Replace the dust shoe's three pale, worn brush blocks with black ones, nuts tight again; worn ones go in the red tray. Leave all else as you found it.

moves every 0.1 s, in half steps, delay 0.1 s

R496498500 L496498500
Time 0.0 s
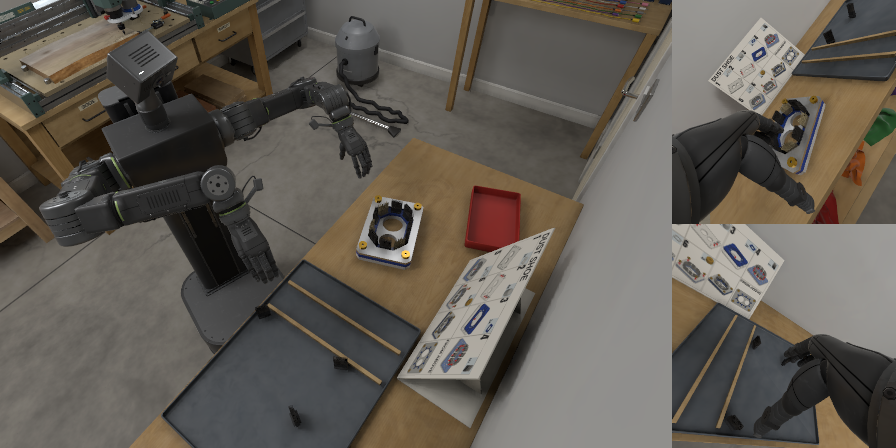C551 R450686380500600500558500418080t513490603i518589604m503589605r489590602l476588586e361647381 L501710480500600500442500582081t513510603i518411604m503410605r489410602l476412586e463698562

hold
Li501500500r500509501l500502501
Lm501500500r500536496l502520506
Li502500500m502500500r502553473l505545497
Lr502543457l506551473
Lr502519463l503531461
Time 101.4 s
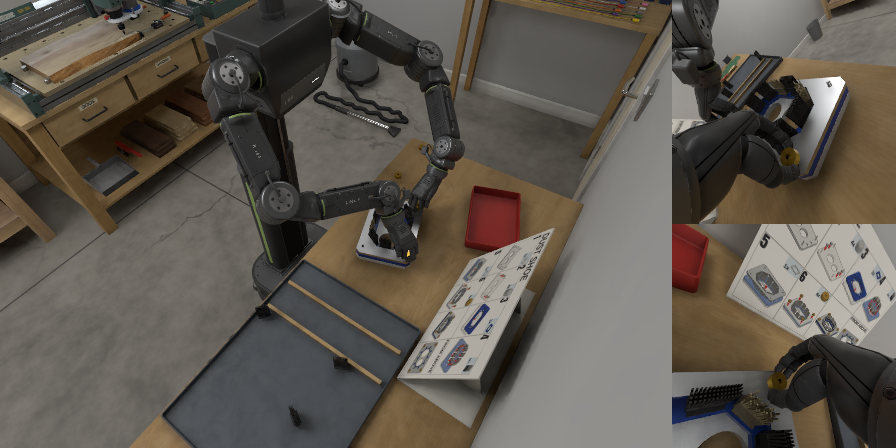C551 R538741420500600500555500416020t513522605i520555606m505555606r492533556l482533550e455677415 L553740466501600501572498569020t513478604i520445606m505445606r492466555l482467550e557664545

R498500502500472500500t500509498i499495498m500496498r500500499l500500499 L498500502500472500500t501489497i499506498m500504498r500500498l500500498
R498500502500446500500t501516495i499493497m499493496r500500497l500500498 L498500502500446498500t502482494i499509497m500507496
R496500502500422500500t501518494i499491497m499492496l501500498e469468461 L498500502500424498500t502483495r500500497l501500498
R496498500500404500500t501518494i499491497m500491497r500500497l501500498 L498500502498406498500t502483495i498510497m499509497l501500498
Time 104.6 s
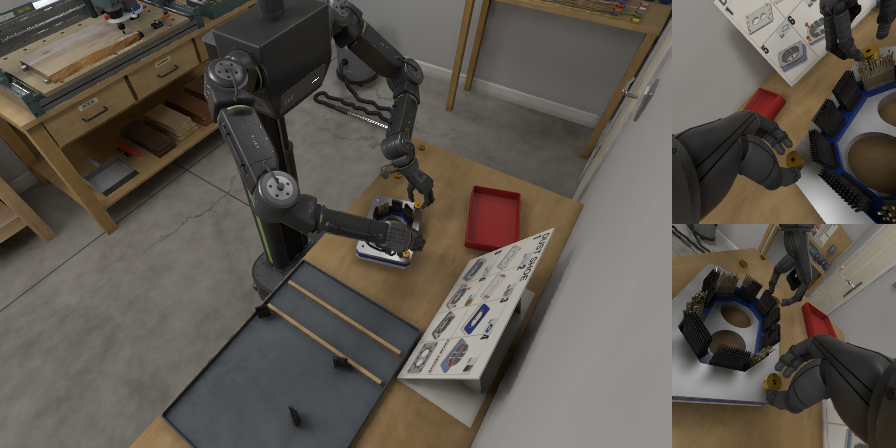C551 R538737420500600499576501565030t513518605i521561605m505560605r492534549l482534544e456659404 L552737466501600501424500565027t512481604i520441606m504442605r492465548l482465543e547681555

R498490502500582500500i499500500r500500503l500500504 L500490502500582500500i500499500r500501503l500501503
R496492504502582498500r500501503l501499503e494454480 L500492504500582502500m501499500r500501505
R496492508502582498500i500499500r500501503l501499503e484490490 L500494504500582502500l500500501
R496492508504582498500 L500494504500582502500r500500503l500500501
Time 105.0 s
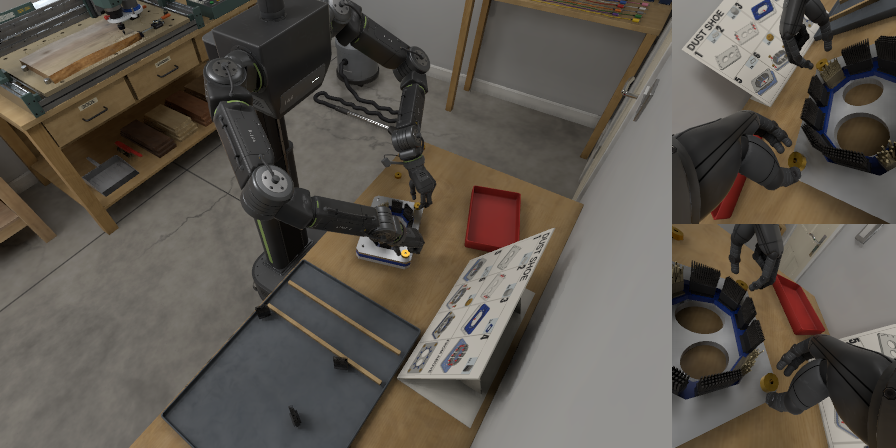C551 R538736420498600499596502528031t513518604i520561605m505561605r492535553l482533549e454652401 L552736466502600502458499591028t512480604i520440606m505440605r492467553l481466546e552673559

R500492506502584496500r500500502l500500501 L498494502500582502500t500501500l500500501
R502494500500594496500l500500501 L498496502500590502500r500500501l500500501
R502498496498606496500 L500498502500600502500r500500501l501501503
R502500496498616498500r500499501e511566536 L506500502500610502500
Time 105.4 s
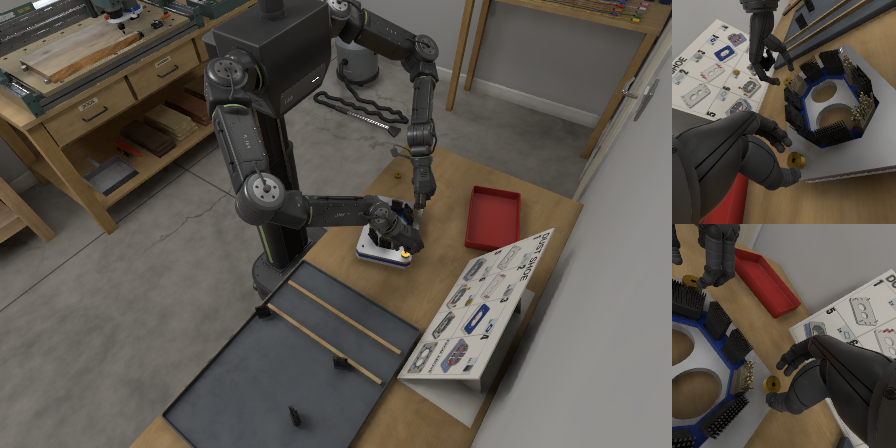C551 R538736421499600501598502481031t513518604i520561605m505561605r492534555l482533550e450661402 L552736466502600502504498600028t512481604i520440606m505440605r492467555l482466548e558664558

R502504496498626498500 L508504500500618502500
R500508498496630498500e555550553 L504506496498624504500
R498516500496608498500e555540549 L498510496498604504500
R498522502 L494516496496568506500
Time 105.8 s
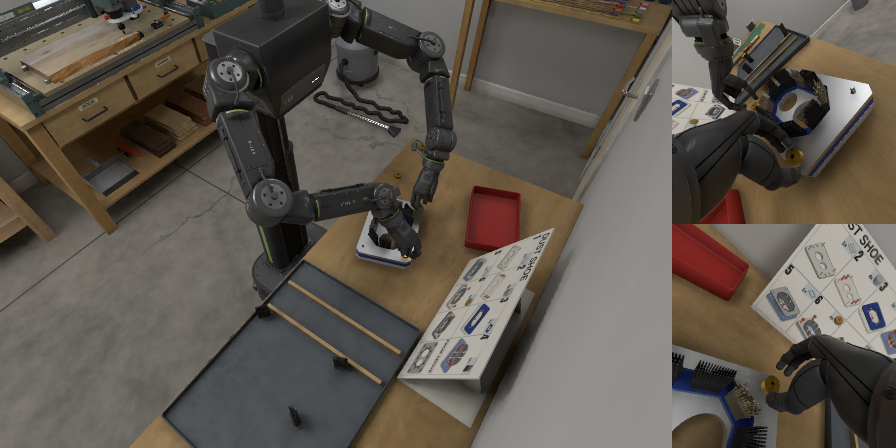C551 R538737420500600501567501426031t513518604i520561605m505561605r492534556l482533550e455669409 L553737467502600503561497579029t512481604i520440606m505440605r492467555l482467550e559662549

R496524502498534500500 L494518498
R496520502t500501500i500499500 L496518500t500499500i500502500m500501500
Rt500505500i500495500m500496500 L496512500t500495500i500506500m500505500
R498506502 Li500506500
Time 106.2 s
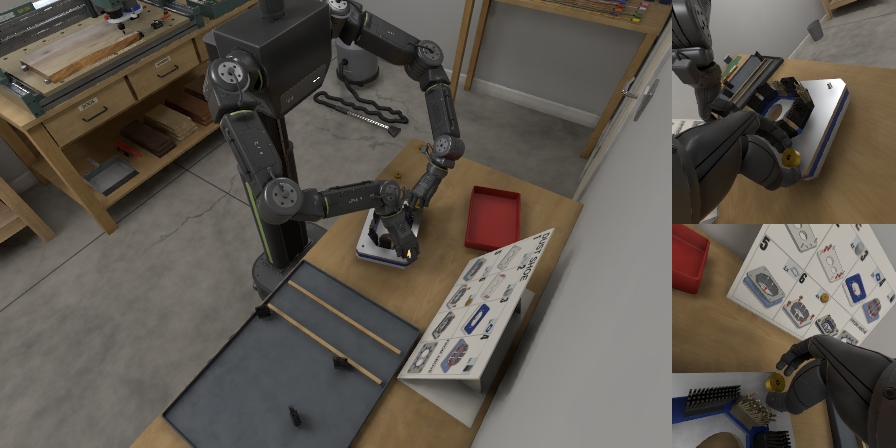C551 R538740420500600500555500417028t513519605i520559605m505560605r492534556l482533550e457672412 L553740466501600501572499569025t512480604i520442606m505442605r492467555l482467550e557664545

Rt500505500i500495500m500496500 Lt500496500i500506499m500505500
Rt500504500i500495500m500496500 Lt500496500i500503500m500499500
R498500500500490500500t500499500i500495500m500496500 L498500500500490498500t501496499i500503499m500502499
R498500500500476500500i499500500m500496501 L498500500500476498500t501489497i499506498m500505498r500499498l500500498
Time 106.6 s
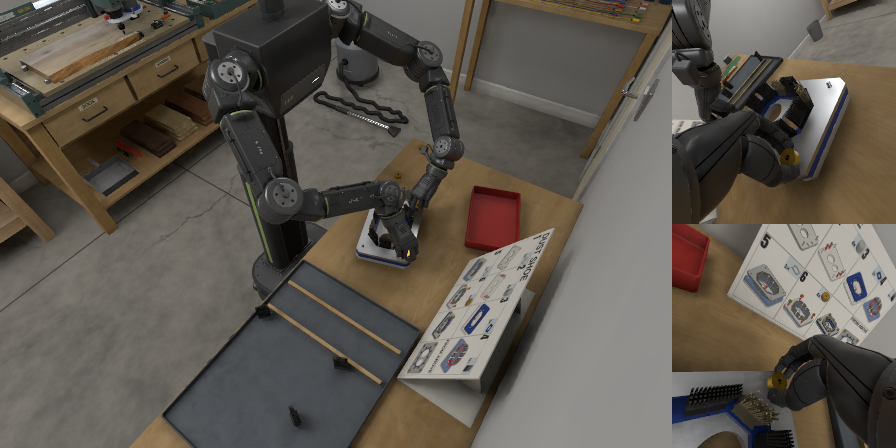C551 R538740420500600500556500417020t513522605i520555606m505555605r492534556l482533550e458672412 L553740466501600501571499570019t513477605i520446606m505444605r492467555l482467550e557665545

R498500500500452500500m500496501 L498500500500452498500t502484495i498509497m499509497r500500497
R498500502500426500500t500507499i499496499m500499499r500500499 L498500502500428498500t502484495i498509497l501500498e513478536
R496498502500408500500t501513497i499492498m500497497r500500498l500500498 L498500502500410498500t502483495i498510497m500509497r500500498l501500498
R498498502500400498500r500500497e473454461 L498500502498402498500r500500498
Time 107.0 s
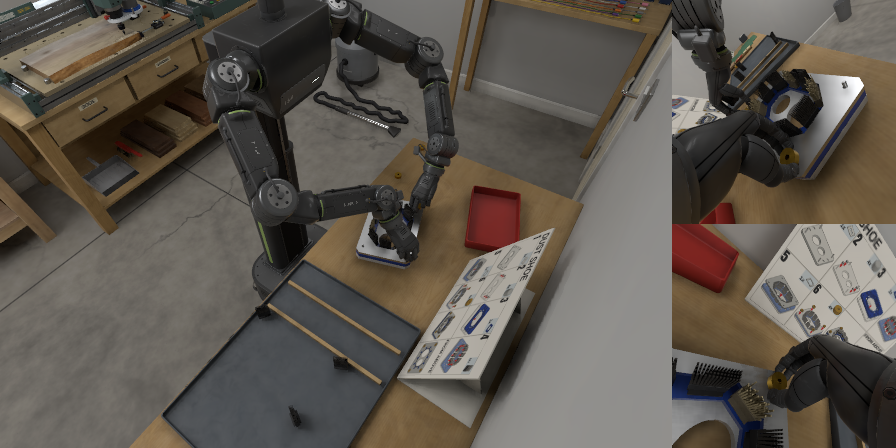C551 R538741420499600500579500439018t513523604i520555606m505554605r492534555l482533550e453669408 L553741466502600502546497589017t513475604i520447605m505446605r492466552l483467547e559662550

R498498502500396498500t500512497i499491498m500495498l501500498 L496500502496400500500t501484495r500500498l500500498
R498498502502394500500t500513496i499490497m500494498r500500498l501501498 L494500502494398500500
R498498502502402500500t501514496i499489497m500493498r500500498 L496498502494404500500r500500498l500500498
R498498502502418498500t502516495i498489496m500492497r500500498l500500498e540426485 L500498502494416498500
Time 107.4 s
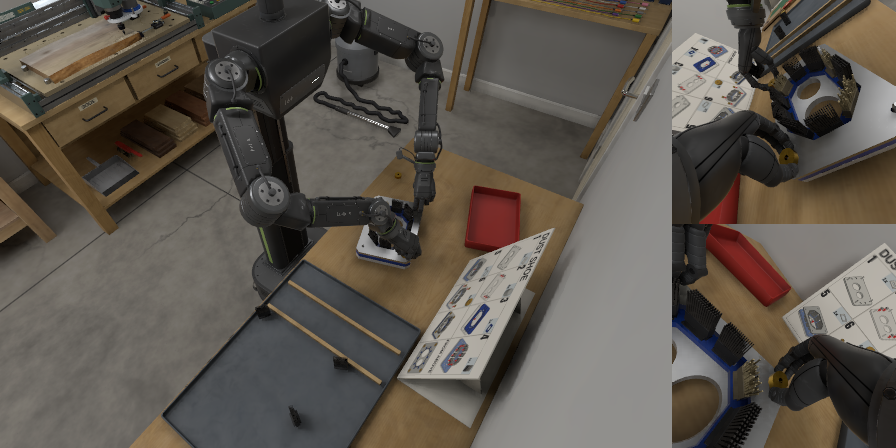C551 R538741420499600500600501490016t512525604i520554605m504554605r492534552l483534547e452660403 L552741466501600503496498600017t511475604i520448605m506445605r492467550l482467545e557665556

R498496500500432498500r500500498l500500498 L502498502496428498500
R498496500500442498500i498490497r500500498e550436501 L502498502496438498500t504484495i499508498r499499498l500499499
R500496498498444498500r500500498l500500498 L500498502498440498500
R500496498498444498500 L500498502498440498500
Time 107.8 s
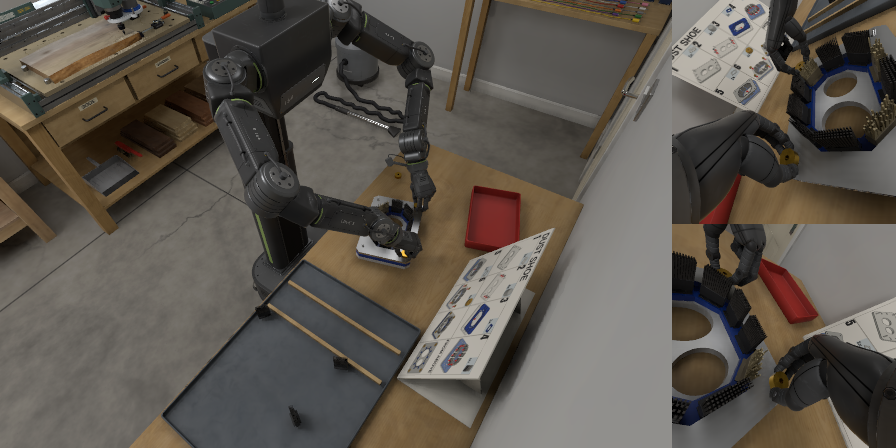C551 R538741420499600500597501525016t512525604i520554606m504553605r492533550l482534545e459650402 L552740466501600501461499592017t512476604i520447606m506445605r492466548l482466544e552673558

R500496500498440498500t502514496i498490497m501494498r500501498l500501498 L498500502500438498500
R498496500502432498500t501516495i498489497m501494498 L498500502500432498500
R498498502502418500500i498489496 L498500500500420498500t503484495i498509497r500499499l500499499
R496498502502412498500t499516495i498488496r499501499 L498500502500416498500e461544459
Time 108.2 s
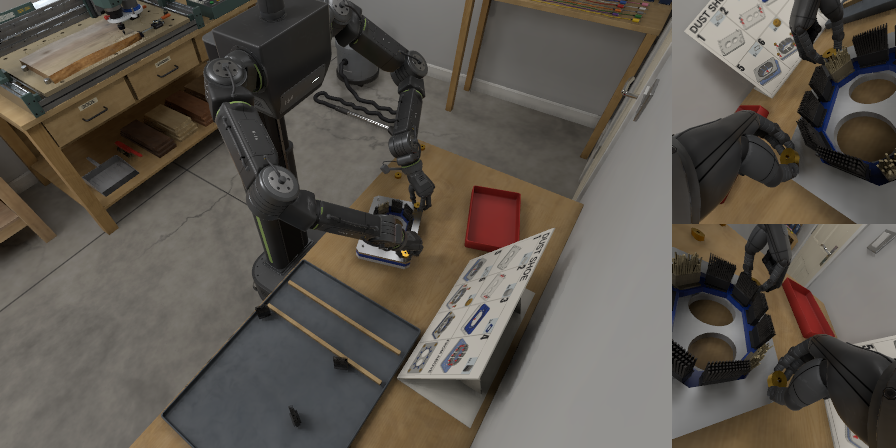C551 R538741420499600499583501556016t515525604i521554606m505553605r492534548l482535543e457658404 L552740466501600501431500573017t512475604i521447606m506445605r491465548l482466543e548680556

R496498502502424498500 L498500502500426498500
R496496502502446498500 L498500502500446498500
R496498502502468500500
hold
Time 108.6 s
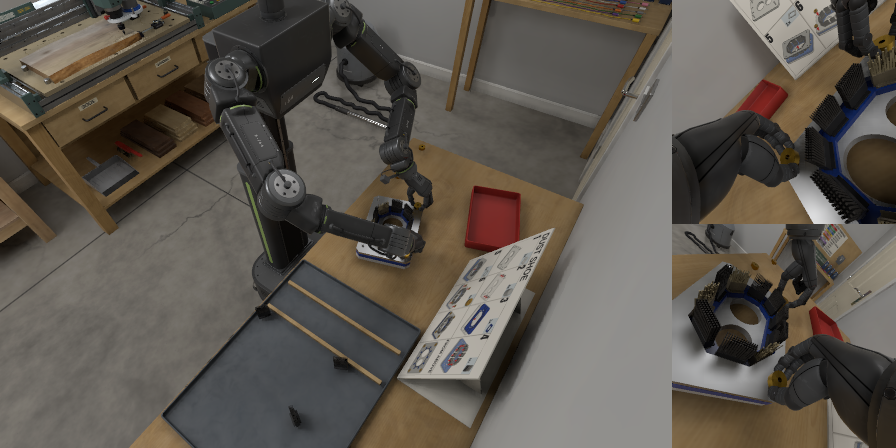C551 R538741420500600500559500580016t514525604i521554606m505553605r491535547l482535543e461663408 L553740466501600501411501546017t513476604i521447606m506445605r491465547l482465543e543685551

hold
Rt500514496m500494498r500501500
R498498502500500500500t500510497i498491497m500496498
hold
